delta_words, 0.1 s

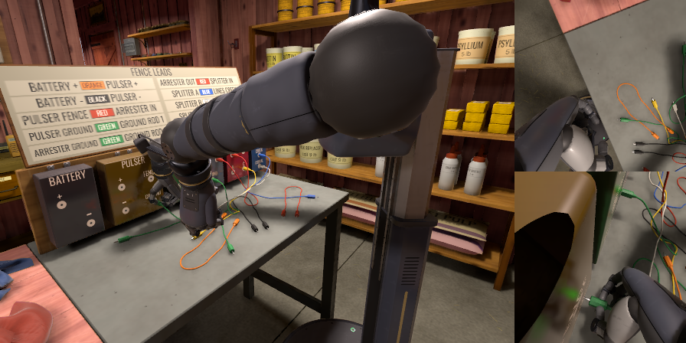R -344 412 895, -56 82 -10, 62 49 61, 1, tips 17 34 106, 19 57 108, 7 45 63, -10 43 56, -22 42 51. L -107 278 580, 28 48 83, 29 -87 41, 17, tips 17 -25 107, 17 -69 108, 7 -44 75, -10 -41 66, -21 -39 59. Base. Camera 471, -1 31 95, 100 2 0

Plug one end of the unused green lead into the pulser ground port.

R left 1 away 2 tipaway 0 close 1t504521487i504480487m500500500r500500500l500500500 L right 0 close 1t500500500i500500500m500500500r500500500l500500499 B500500500
